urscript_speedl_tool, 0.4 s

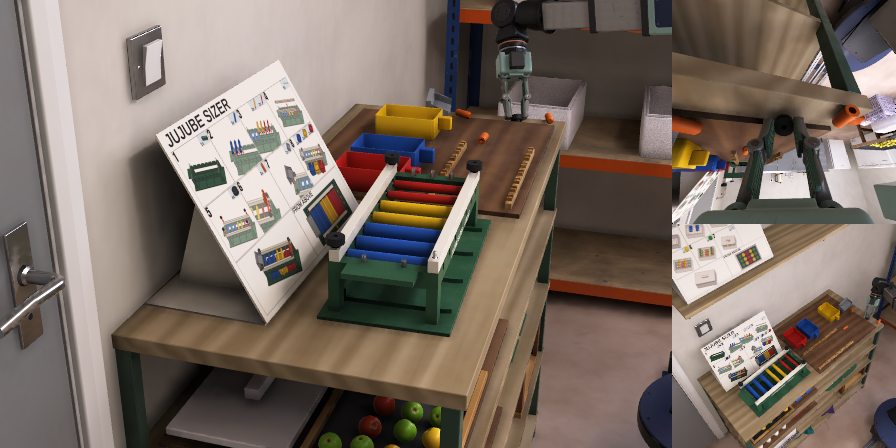R 398 652 2075, 1 82 -57, 100 0 2, 24. Base. Camera 1526, 0 41 91, 100 1 0

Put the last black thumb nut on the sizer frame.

speedl(in_tool([-0.074, -0.009, -0.060, -0.04, 0.01, -0.14]), a=5)
rq_move(254)
set_base([0.000, 0.000, 0.000])
